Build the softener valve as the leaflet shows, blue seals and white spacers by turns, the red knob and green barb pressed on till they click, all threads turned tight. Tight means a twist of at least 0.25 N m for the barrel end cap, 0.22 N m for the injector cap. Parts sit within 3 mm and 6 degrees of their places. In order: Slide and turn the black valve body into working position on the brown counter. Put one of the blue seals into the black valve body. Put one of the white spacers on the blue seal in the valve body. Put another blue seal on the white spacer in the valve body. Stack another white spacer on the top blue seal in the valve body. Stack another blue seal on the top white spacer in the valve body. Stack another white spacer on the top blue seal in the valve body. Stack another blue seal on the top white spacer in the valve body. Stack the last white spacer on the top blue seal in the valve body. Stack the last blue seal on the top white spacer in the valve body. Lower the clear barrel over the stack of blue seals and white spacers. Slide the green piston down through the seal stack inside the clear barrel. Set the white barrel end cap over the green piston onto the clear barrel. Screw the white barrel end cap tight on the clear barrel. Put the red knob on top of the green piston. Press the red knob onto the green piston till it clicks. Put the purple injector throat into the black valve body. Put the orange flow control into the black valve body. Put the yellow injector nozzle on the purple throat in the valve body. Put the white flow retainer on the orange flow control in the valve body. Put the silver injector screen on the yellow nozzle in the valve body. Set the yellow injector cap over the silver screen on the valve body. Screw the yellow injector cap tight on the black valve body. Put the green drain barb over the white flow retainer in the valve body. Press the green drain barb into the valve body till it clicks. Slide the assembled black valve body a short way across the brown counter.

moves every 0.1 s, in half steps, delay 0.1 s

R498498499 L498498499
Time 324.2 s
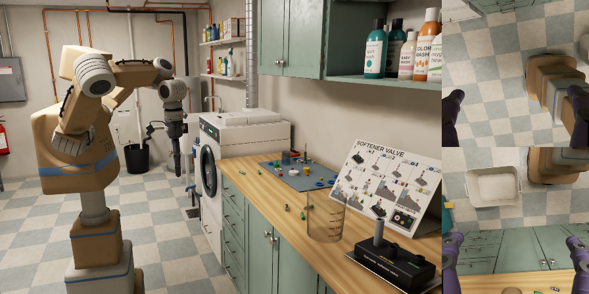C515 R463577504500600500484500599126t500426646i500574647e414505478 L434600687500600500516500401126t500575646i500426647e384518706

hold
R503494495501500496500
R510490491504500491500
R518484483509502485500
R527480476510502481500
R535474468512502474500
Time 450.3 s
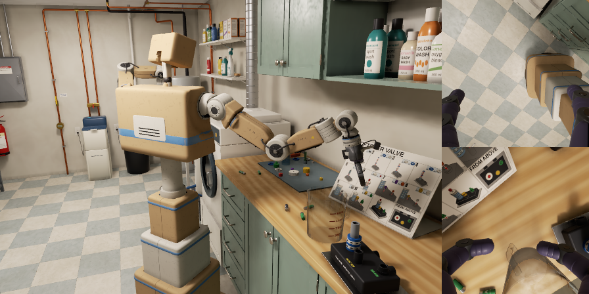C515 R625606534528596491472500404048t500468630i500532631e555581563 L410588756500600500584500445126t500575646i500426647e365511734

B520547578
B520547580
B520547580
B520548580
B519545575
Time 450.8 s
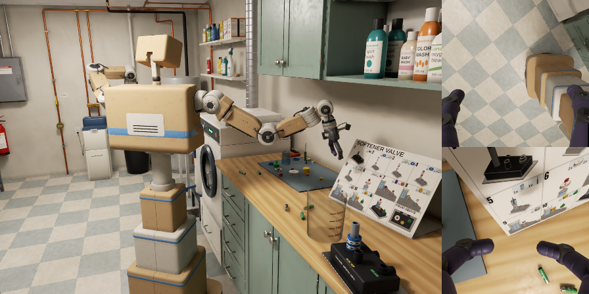C515 R628606612530596500500500400048t500468630i500532631e552581620 L358588764500600500596500471126t500575646i500426647e322511730

B518543574
B517539567
B515535559
B513528548
B510521538
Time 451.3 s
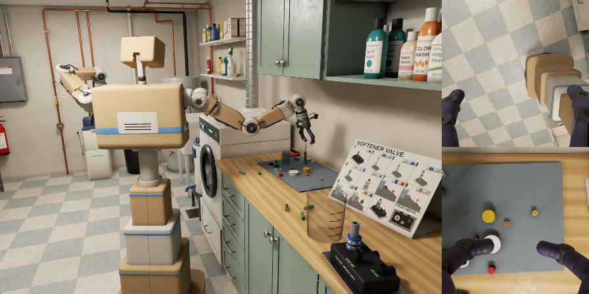C515 R612606677529596507525499403048t500468630i500532631e537580668 L314588759500600500600500495126t500575646i500426647e286511717

B508516528
B504509515
hold
hold
hold
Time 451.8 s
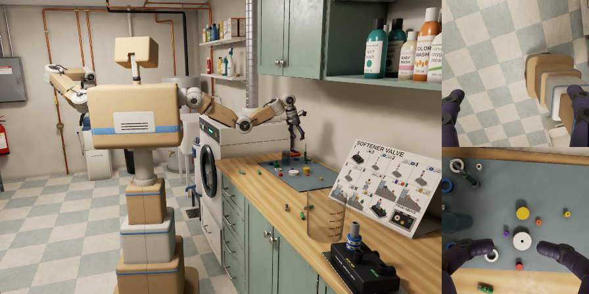C515 R606606694528595509531500405048t500468630i500532631e529581683 L302588755500600500600500502126t500575646i500426647e275511710

hold
hold
hold
hold
hold
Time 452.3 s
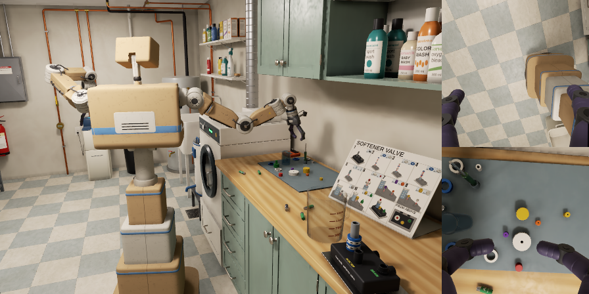C515 R606607694528596509531500405048t500468630i500532631e529581683 L303588755500600500600500502126t500575646i500426647e275511710

R490506501501496498500
R479520506502492493500
R464540512504486491500
R452556515505480486500
R444564517507478486500
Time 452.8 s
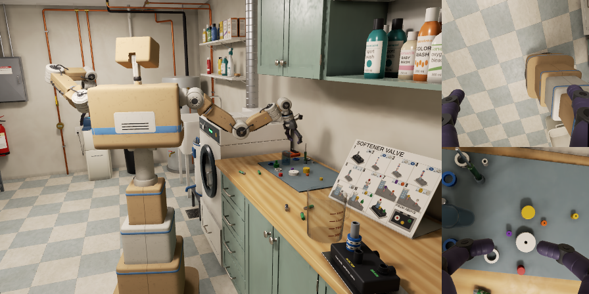C515 R601613696532594513538500408048t500468630i500532631e524588684 L303587755500600500600500502126t500575646i500426647e275511710

R443568519509478485500
R443572519509476485500
R445574518509476485500
R451572517509480487500
R458566513508484490500
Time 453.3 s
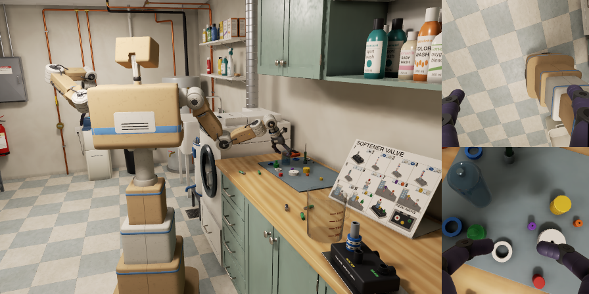C515 R587632702541587528557500418048t500468630i500532631e502605692 L303587755500600500600500502126t500575646i500426647e275511710

R471550508504488493500
R483534505503492495500
R492516500
hold
hold
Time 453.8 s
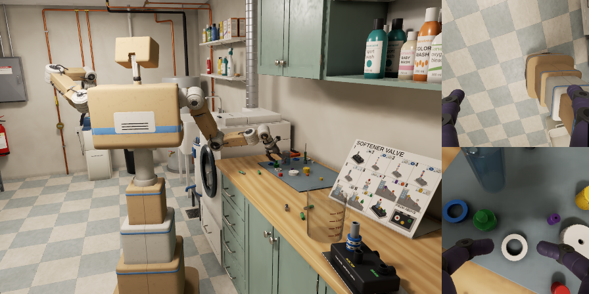C515 R581643704542584534564500423048t500468630i500532631e492607700 L303587755500600500600500502126t500575646i500426647e275511710

hold
hold
hold
R500498500
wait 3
R499506496
R499516498
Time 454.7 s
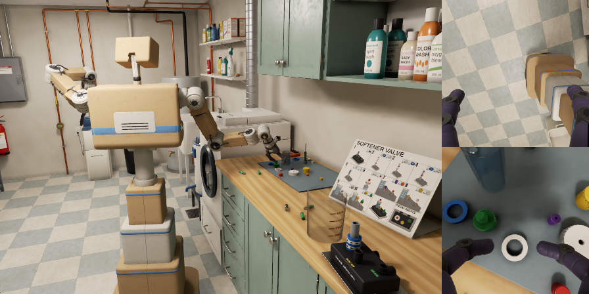C515 R581643705542584534563500423048t500468630i500532631e492607700 L303587755500600500600500502126t500575646i500426647e275511710

R499530498
R498540499
R498538499
R499530496
R499520496
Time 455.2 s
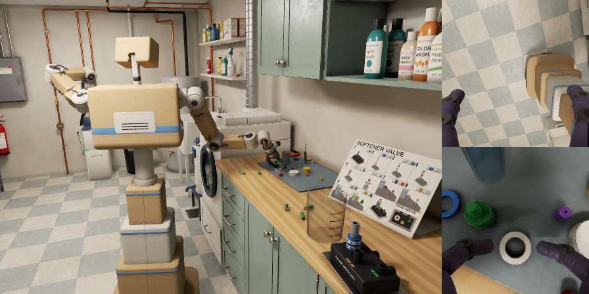C515 R581651705542584534563500423048t500468630i500532631e491608699 L303587755500600500600500502126t500575646i500426647e275511710

R498510499
hold
Rt500499501
Ri500500501
hold
Rt500504500i500495500
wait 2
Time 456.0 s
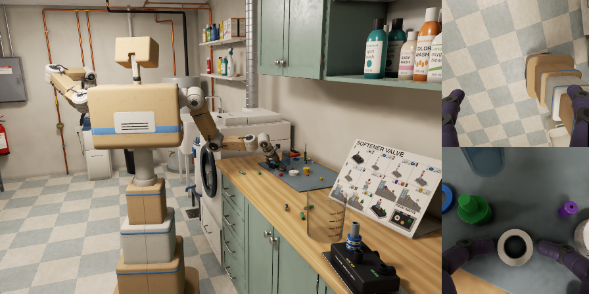C515 R581654704542584534563499423047t500468631i500532631e491608699 L303588755500600500600500502126t500575646i500426647e275511710

Rt500506500i500495500
Rt500506500i500495500
Ri500495500
Rt500500499i500497499
Rt500501498i500493497
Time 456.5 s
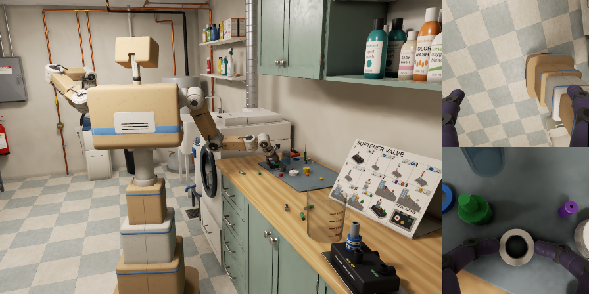C515 R581654704543584534563499423037t500475631i500528631e491608699 L303588755500600500600500502126t500575646i500426647e275511710

Rt500504497i500489495
Ri500490496
Rt500504499i500494499
R499494498t500502500i500497500
R499488498
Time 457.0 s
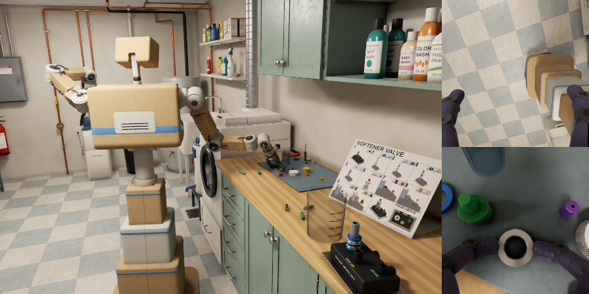C515 R581654704542584534563500423036t500474629i500526630e491608699 L303587755500600500600500502126t500575646i500426647e275511710

R501478498
R503470497502502499500
R507464496502504499500
R511460493500506500500
R516448492500512500500
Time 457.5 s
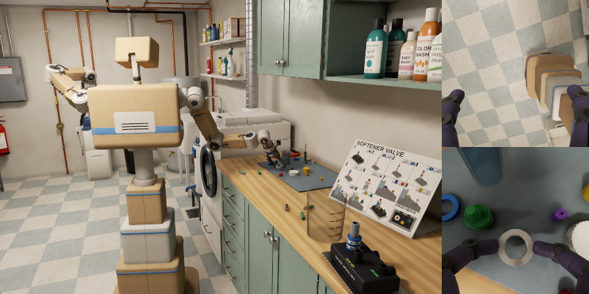C515 R582648704543584534562500421036t500474630i500527630e492607699 L303587755500600500600500502126t500575646i500426647e275511710

R527434491500516500500
R536418488500522500500
R544406486500528500500
R548400485500532500500
R550400485500532500500
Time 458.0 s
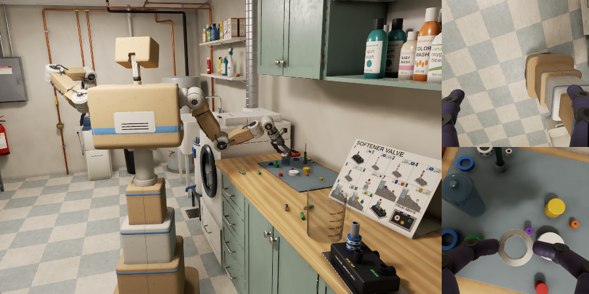C515 R591628701549584524545500411036t500474630i500527630e499606692 L303587755500600500600500502126t500575646i500426647e275511710

R550402487502532499500
R546410488502528499500
R534430489502522499500
R523452492500514500500
R511474495500508500500
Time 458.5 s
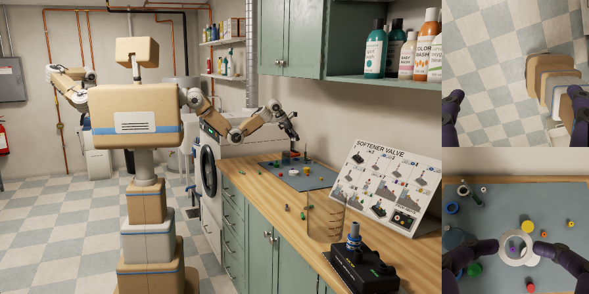C515 R603607698553584512522500402036t500474630i500527630e516597683 L303587755500600500600500502126t500575646i500426647e275511710

hold
hold
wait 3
R496498499
hold
hold
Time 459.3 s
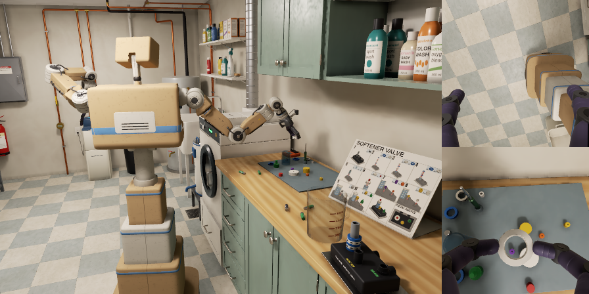C515 R604605698553584511520500402036t500474630i500527630e518595682 L303587755500600500600500502126t500575646i500426647e275511710

hold
B499499498
B496495490
R499496496 B491490478
B486485466
B482480455
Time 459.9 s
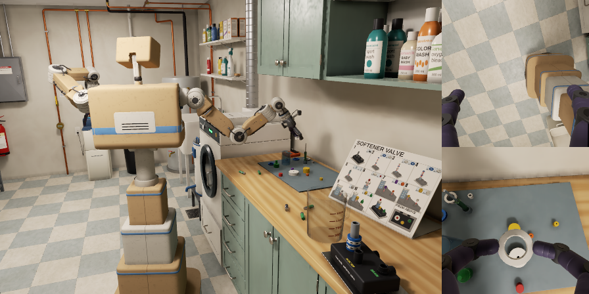C515 R607605687554584508515500401036t500474630i500527630e521595676 L309588757500600500600500498126t500575646i500426647e279511712

B479476446
B474472437
B472469431
B469467425
B467465421
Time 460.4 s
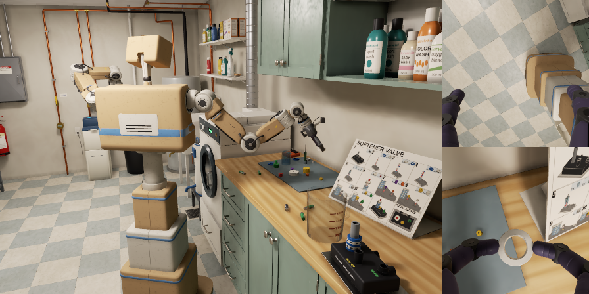C515 R621605626554584496493500400036t500474630i500527630e533595638 L346587761500600500597500476126t500575646i500426647e303511723

B466465419
B467465419
B467466421
B470468428
B472470433
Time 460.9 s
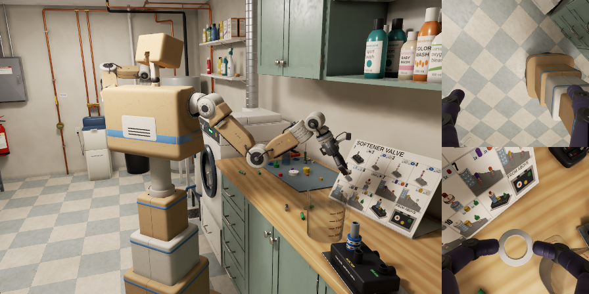C515 R618605545551584481465500406036t500474630i500527630e537595582 L393587753500600500586500449126t500575646i500426647e342511729

B475473439
B479477448
B484482459
B488486469
B493491482
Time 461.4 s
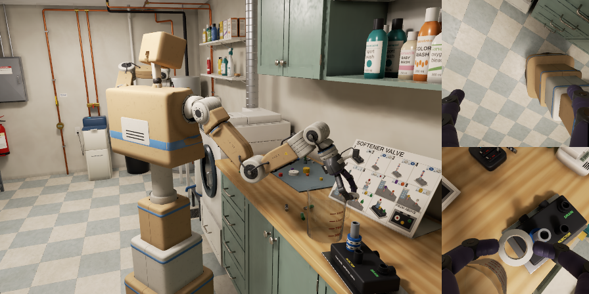C515 R602605492546584472447500415036t500474630i500527630e529595541 L422587740500600500574500433126t500575646i500426647e369511727

B497497493
hold
hold
hold
hold
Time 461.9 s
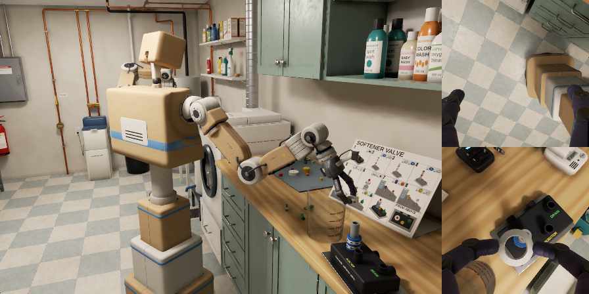C515 R599605487546584470445500416036t500474630i500527630e527595535 L424588739500600500573500432126t500575646i500426647e374511726

hold
hold
hold
R498508494500504500500
R500524485500508500500
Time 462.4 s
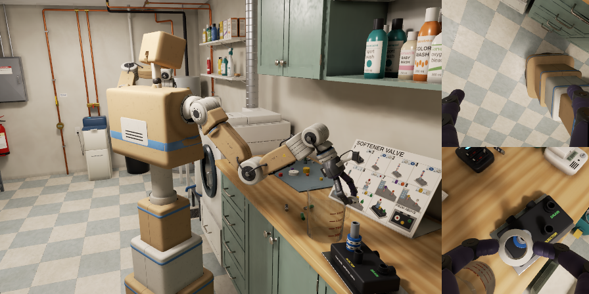C515 R600605487546584470445500416036t500474630i500527630e527595535 L425587739500600500573500432126t500575646i500426647e373511726

R502542477500514500500
R503554472500516500500
R502546477500514500500t500503499i500496499
R500528485499508498500i500495498
R498512494i500496499
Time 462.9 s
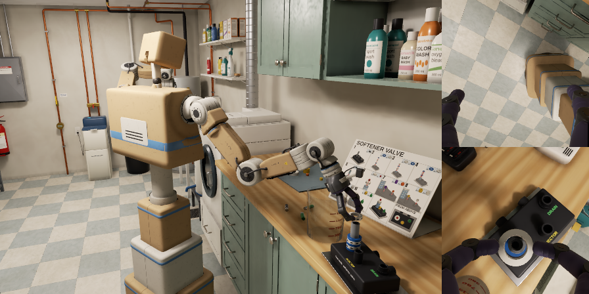C515 R601617481541584466436500423036t500474630i500527630e525596535 L425587739500600500573500432126t500575646i500426647e373511726

Rt500502499
hold
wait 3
R498494499
hold
R498496499500502500500
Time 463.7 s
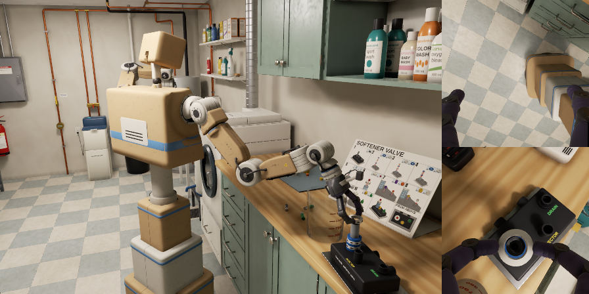C515 R601618481542584465436500424036t500474630i500527630e525596535 L425587739500600500573500432126t500575646i500426647e373511726

hold
hold
hold
hold
R496500501
R496504501
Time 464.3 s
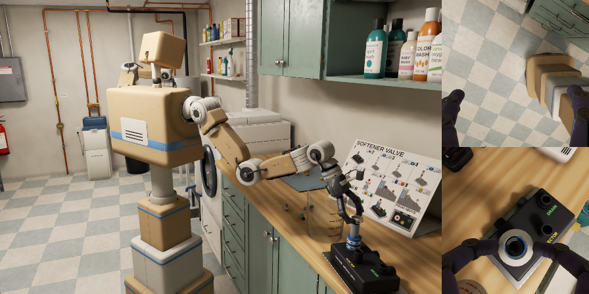C515 R601618481541584465435500424036t500474630i500527630e525596535 L425587739500600500573500432126t500575646i500426647e373511726

R498508499
R498514499
R498522501
R496526501
R496530499
